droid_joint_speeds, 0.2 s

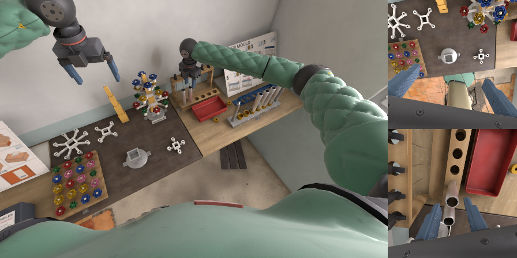R joints 64 29 -79 88 67 -87 103, 826 -67 182, 0 0 -100, -72 -69 0, 40. L joints 74 60 -68 130 -91 101 -111, 588 253 464, 0 0 -100, 0 -100 0, 110. Torso joints 945. Base. Camera 135 -5 839, 52 -6 -85, -12 -99 0

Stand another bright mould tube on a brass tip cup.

[-0.06, -0.03, -0.02, -0.07, -0.05, 0.06, -0.03, 0.64, 0.00, 0.00, 0.00, 0.00, 0.00, 0.00, 0.00, 0.00, 0.000, 0.000, 0.000, 0.00]
